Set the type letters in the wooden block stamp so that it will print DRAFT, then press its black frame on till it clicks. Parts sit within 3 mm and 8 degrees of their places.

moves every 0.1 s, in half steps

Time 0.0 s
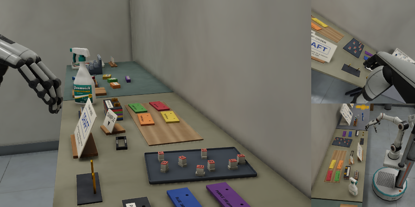C514 R414551468500600500600500505136t521485675i530648677m506649678r482650673l460647646e307467530

hold
B504500500
B514499500
R502500500 B528497500
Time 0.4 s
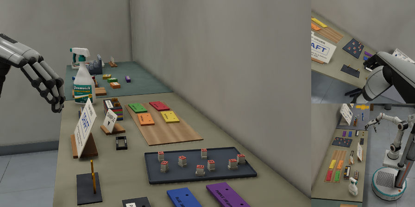C514 R417551468500600500600500505136t521484675i530648677m506649678r482650673l460647646e309467530

B540496500
B550495500
B557495500
B560495500
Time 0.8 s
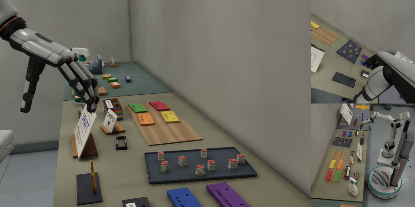C514 R440551466500600500600500505136t521484675i530648677m506649678r482650673l460647646e330467529

B560495500
B557495500
B549495500
B539496500
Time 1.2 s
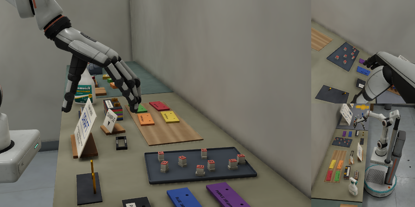C514 R464552465499600500600501505136t521484675i530648677m506649678r482650673l460647646e355467527

B528498501
B514499501
hold
hold
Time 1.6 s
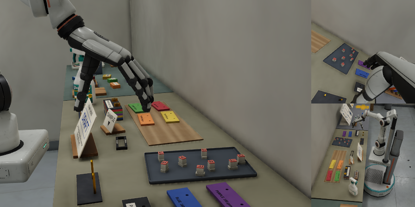C514 R469551465500600500600500505136t521484675i530648677m506649678r482650673l460647646e362467527

hold
hold
hold
hold
hold
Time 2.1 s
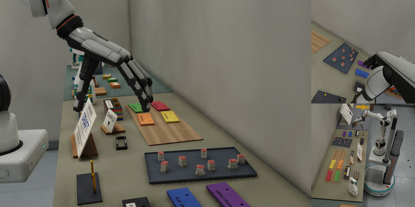C514 R470551465500600500600500505136t521484675i530648677m506649678r482650673l460647646e362467527

hold
Ri498500500m500488500r500497501
Ri496500500m500457491r500465500l501486506
Ri493500499m501426462r501423476l505444506
Ri494500499m503434441r503420439l510414475
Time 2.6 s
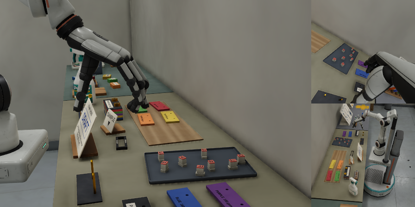C514 R470551465500600500600500505117t521485675i525648677m503597664r482604669l462622654e362467527

Rm506465443r504453426l508432440
Rm502490470l504471440
Rm500498488l501498471
Rl501500493
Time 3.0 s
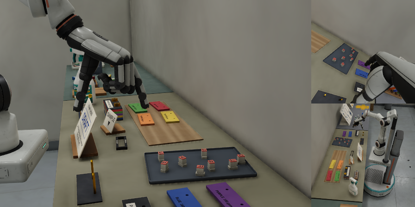C514 R470551465500600500600500505099t521484675i522648676m509562608r486557596l469554590e362467527

Rr500500498l501500497
R502500502500502500500t500504501i500489502l500501495
R507500505500508500500t500509501i500483502
R517500508500516500500t500512501i500483501
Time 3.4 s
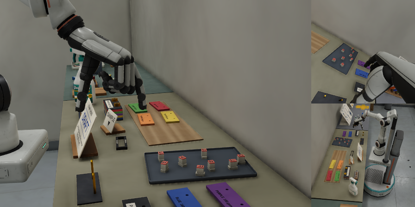C514 R470552466500600500600500502089t522489676i522637678m509562606r486557594l469555586e362467527

R532498516500528500500t500513500i500487500
R543498522500538500500t500512500i500487500
R545498522498536500500t500512500i500487500
R543498522498530498500t500513500i500487500
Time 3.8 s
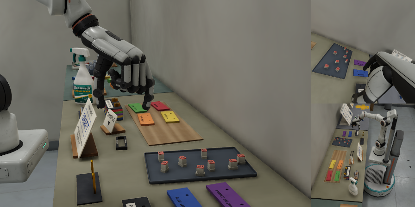C514 R479552469499600500598501478063t522506677i522618678m509562606r486557594l469555585e361467527

R541498522498526498500t500512500i500488500
R540500521500526498500t500511500i500488500
R543502522500526498500t500511500i500489500
R545504522498524500500t500510500i500496500
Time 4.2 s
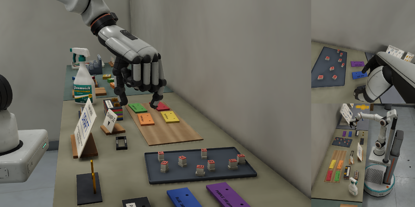C514 R487552474500600501592501461043t522519677i522604678m509562606r486557594l469555585e364467525

R545506522498522500500t500510500i500496500
R545514522500524498500t500510500i500496500
R541546522500528498500t500502500m500500499l501500499
R540580521500530500500t501511498i501486497m500500496r500501497l501501497
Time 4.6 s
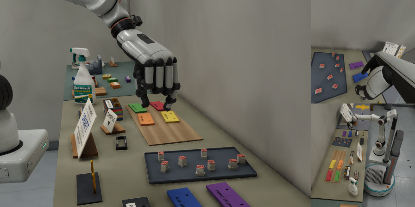C514 R497554478500600500583500444027t522532677i522599678m509562606r486557594l469555585e372467522

R538596519500530500500t500504500i499499500m499500500r500500501l501500500
R532594516498530498500t500508499i500494499m500500499r500500499l500500499
R526584516498526498500t500515497i501488497m500500496r500501497l500501497
R520568513500520498500t499498501i499504501m500500501r500500501l500500501
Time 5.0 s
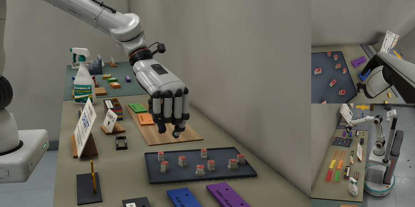C514 R505575483499600500568501427015t522540676i522591677m509562603r486557592l470556584e387470520

R513546508500514498500
R508526503498510500500l500500502
R502508502m500500501
Rl501500500
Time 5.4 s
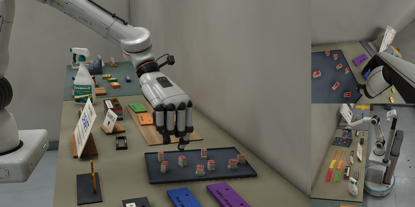C514 R508584484500600500561500421022t521536677i522597678m509562605r486557594l469556585e393472520

hold
hold
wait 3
R496498499
hold
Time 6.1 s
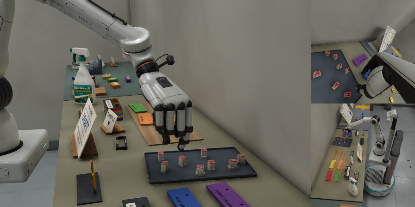C514 R508584484500600500561500421022t521536677i522597678m509562605r486557594l470556585e393472520

hold
R498498500
B502495500
B507485500
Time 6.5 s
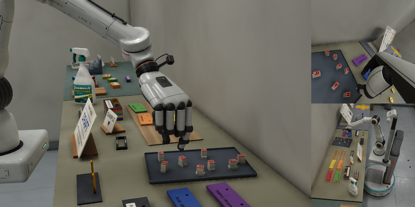C514 R508583483500600499561500421022t521536677i522597678m509562605r486557594l470556585e393472519

B513474500
R501502494502500500500 B514471500
B510479500
hold
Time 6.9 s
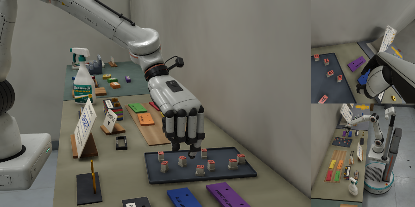C514 R514584472500600500561501421022t521536677i522597678m509562605r486557594l470556585e399472509

hold
hold
R500498500
hold
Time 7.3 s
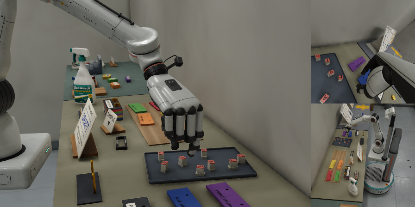C514 R514584473500600500561500421022t521536677i522597678m509562605r486557594l470556585e399472509

hold
hold
R505498505500494500500
R513498510500488500500
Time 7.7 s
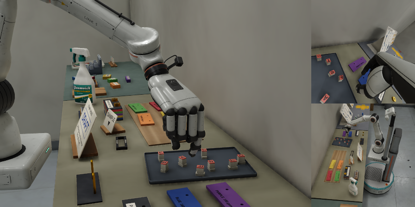C514 R514584474500600500562500422022t521536677i522597678m509562605r486557594l470556585e399472509

R528498518500478500500
R541498528500466498500
R556498538500456498500
R569498545502452498500
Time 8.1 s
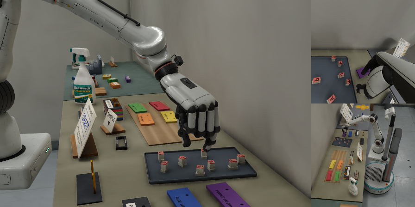C514 R525584481499600500582500442022t521536677i522597678m509562605r486557594l470556585e403473508

R576498551502454498500
R582498553500456498500
R583504556500456498500
R581512555503456496500
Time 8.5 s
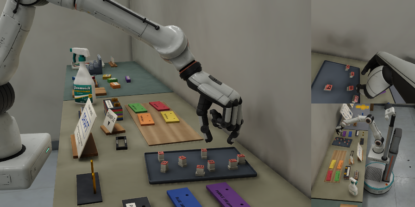C514 R543585493498600499596501473022t521536677i522597678m509562605r486557594l470556585e414479508

R572524548503456496500
R559534540503456496500
R550540535504460497500
R543538528504466497500
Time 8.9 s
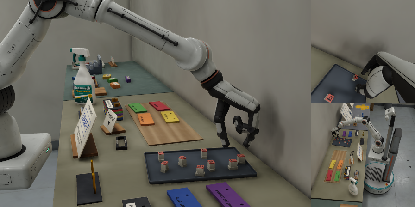C514 R556593501498600499600502504022t521536677i522597678m509562605r486557594l470556585e427487506

R530530520503476496500
R513522510503490496500
R501512504
R498504500502500498500
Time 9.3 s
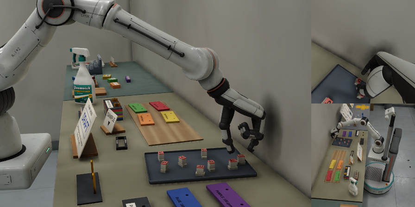C514 R559597503500600500599500512022t521536677i522597678m509562605r486557594l470556585e432492505

hold
hold
R498506500t501503500i500498500
R498512498t501503499
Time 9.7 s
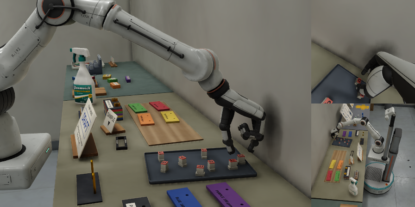C514 R559598503500600500599500512021t521536677i522596678m509562605r486557594l470556585e433492505

R498520498t501507499i501493499m500500498r500500498l500500498
R498522500t500501500i500498500m500500501r500501500l500500499
R496520499t500505499i500495499m500500499r500500499l500500499
R496514499t499500500i499500500m500500501r500500501l500500501
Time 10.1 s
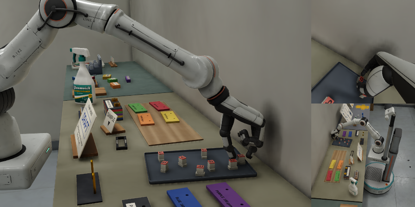C514 R559602503500600500599500512014t522541676i522592678m509561605r486557593l470556584e434494505

R498506500t500503499i500496499r499500500
Rt500497500i500501500r500500501
Rt500498501
Ri499502501
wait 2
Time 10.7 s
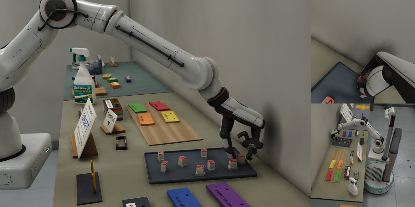C514 R559603503500600500599500512015t521540677i522593678m509562605r486557594l470556585e434494505

R500498500t500506500i500495500
Ri500493500
Rt500506500i501493500
Rt500501499i500497499
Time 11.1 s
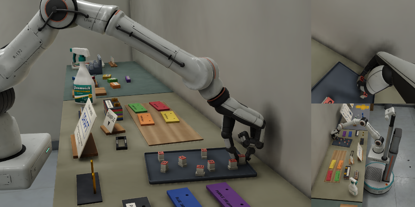C514 R559603503500600500599500512006t521547677i522586679m509562605r486557594l470556585e435494505

Rt500505498i501494498m500500499r500500499l501500499
Rt501510497i502490497m500500496r500500496l501500496
Rt501515496i502487496m500499495
R500496500m500500495r500500496l501501496
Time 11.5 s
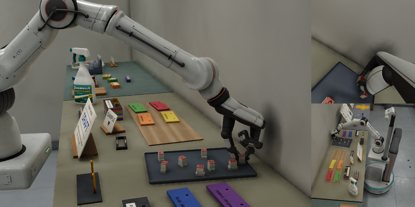C514 R559603503500600500599500512003t521548676i523584678m509561601r486557590l470556581e435494505

R500486500m500500495r500500496l501501496
R496474499m500500496r500500496
R489454507m500500496r500501496l500501497
R480442517m500500496r499501496l500501497
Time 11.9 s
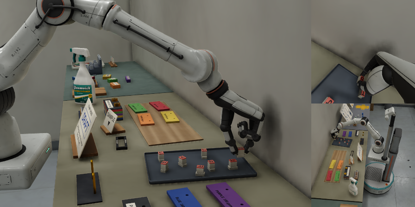C514 R559598504500600500599500512003t521548676i522584678m509562596r487557586l470557577e432492505

R456442541m500500496r499501496l500501497
R435452562m500500496r499501497l500501497
R426458571500498502500
R424458573m500501497r500502498l500501498
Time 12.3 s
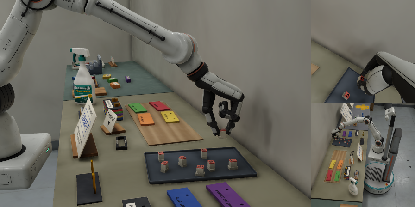C514 R547587515501600500599499512003t521548676i522584678m509562591r486558581l469559573e419481510

R422456570500498502500
R424456571
R424458571m500501499r499502499
R421462574
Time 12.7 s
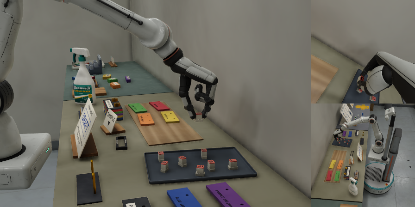C514 R530578531501600500599499513004t521548676i522584678m510563589r486560580l469559572e403473515

R421466574
R420472574
R419480576
R419486576501498504500
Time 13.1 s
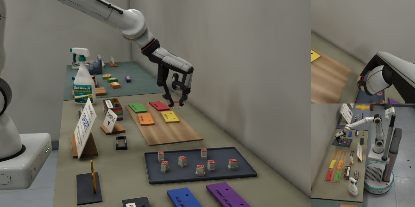C514 R513572547501600500599499513004t521548676i522584678m510564589r485561580l469559572e387469516

R417492578
R419496576
R417500578
R417500578502498502500
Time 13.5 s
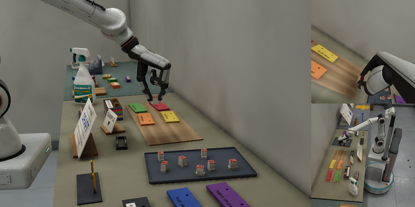C514 R493571566501600500599499514004t521548676i522584678m510564589r485561580l469559572e376467515

R419500576
R419500576
R417502578
R419504576
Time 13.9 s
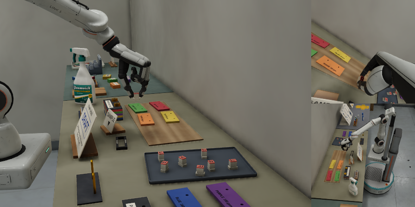C514 R475571583501600500599499514004t521548676i522584678m510564589r485561580l469559572e370467512

R419506578
R419510576500498502500
R419516576t502513497
R419520576
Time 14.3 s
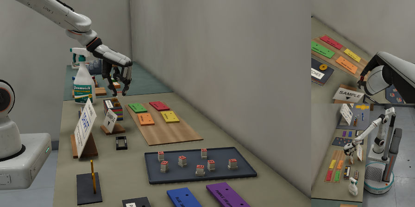C514 R458573599502600499599498514004t521549676i522584678m510564589r485561580l469559572e370467512

R421524574501498504500
R422528572
R422530572
R421532574
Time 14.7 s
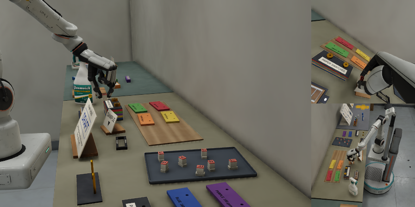C514 R441579616501600500599499515004t522549676i522584678m510564589r485561580l469559572e374467519

R422532572
R424530571
R431526565502498502500
R444524553
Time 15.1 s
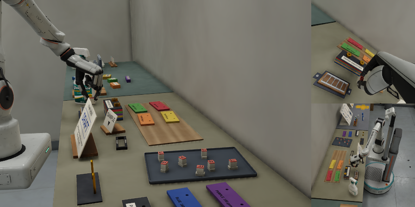C514 R427585629501600500599499515004t522549676i522584678m510564589r485561580l469559572e375469531

R463522533
R482520514
R496512503
hold
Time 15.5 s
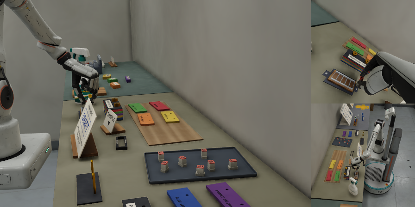C514 R421589634500600500599500516004t522549676i522584678m510564589r485561580l469559572e375471537

hold
hold
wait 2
R502498498
hold
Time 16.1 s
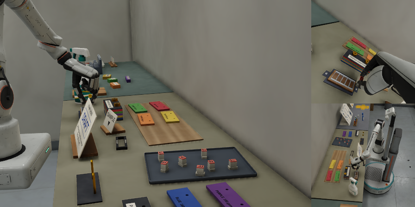C514 R421589634500600500599500516004t522549676i522584678m510564589r485561580l469559572e375471537

hold
hold
R485504504509498509500
R473512508520496517500
R484518500525496522500
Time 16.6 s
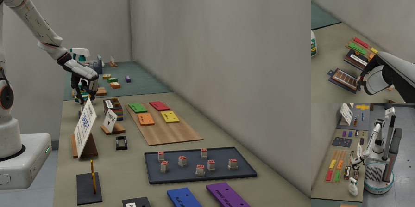C514 R419590635495600505598504517004t522549676i522584678m510564589r485561580l469559572e375470534

R499522492525498524500
R505518491520500517500
R505516495511500508500
R503512496502500500500
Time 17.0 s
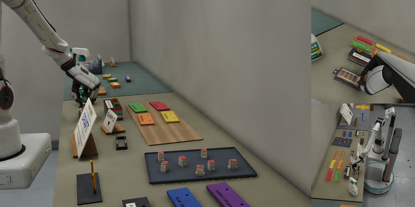C514 R418595635482596520597514520004t522549676i522584678m510564589r485561580l469559572e376469530

R502510498493500495500
R498508502484502486500
R495508507477500479500
R491510509477500477500
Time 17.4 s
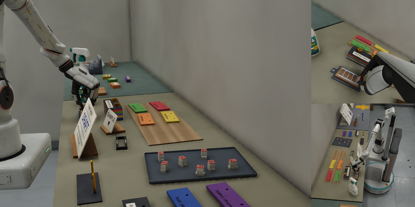C514 R418597635489599512598509518004t522548676i522584678m510564589r485561580l469559572e376471536

R491510507480500481500
R494508503487500490500
hold
R501506496500500500500
